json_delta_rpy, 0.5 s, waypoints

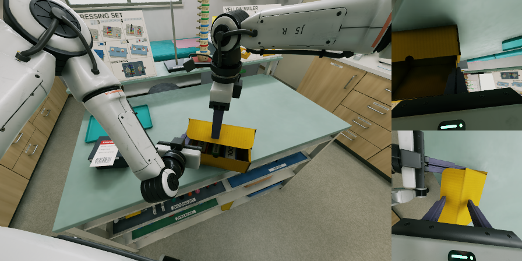R 492 20 183, 3 0 -100, 100 -2 3, 69. L 499 116 118, 93 0 -36, -1 100 -3, 2. Base. Camera 149 17 507, 68 15 -72, 21 -98 0

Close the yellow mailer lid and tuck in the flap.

{"right": {"position": {"x": -3.1, "y": -1.0, "z": 2.9}, "rotation": {"roll": 0.2, "pitch": 2.3, "yaw": 0.2}}, "left": {"position": {"x": 0.4, "y": 0.0, "z": -0.7}, "rotation": {"roll": -0.1, "pitch": 0.9, "yaw": 0.1}, "grip": 0.00}}
